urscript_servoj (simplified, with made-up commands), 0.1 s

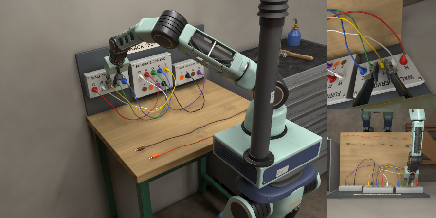R joints -54 54 -48 77 40 32 2, 718 268 168, 57 1 -82, -1 100 0, 21. Torso joints 407. Base. Camera -622 742 785, 77 -42 -48, -51 -86 -6
servoj([-0.9472, 0.9445, -0.8403, 1.3500, 0.6957, 0.5564, 0.0363])
rq_move(216)
set_torso([0.407])
set_base([0.000, 0.000, 0.0000])

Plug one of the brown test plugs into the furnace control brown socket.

servoj([-0.9660, 0.9248, -0.8493, 1.3746, 0.6886, 0.5552, 0.0388])
